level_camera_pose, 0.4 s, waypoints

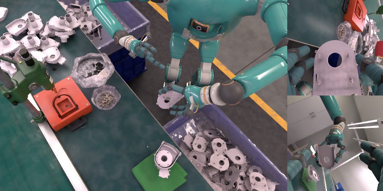R 63 748 569, 62 -30 -72, -44 -90 -1, 88, tips 0 -53 146, 12 52 147, -12 52 147. L 101 771 402, -72 65 22, -54 -74 41, 73, tips 0 43 145, 12 -52 147, -12 -42 147. Camera 958, 1 88 48, 100 -2 0
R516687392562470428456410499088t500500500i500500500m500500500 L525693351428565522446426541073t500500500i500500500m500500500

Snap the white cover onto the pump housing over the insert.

R515687393562470428455410499089t500499500 L528702331443578474430471566058t500496500m500506500
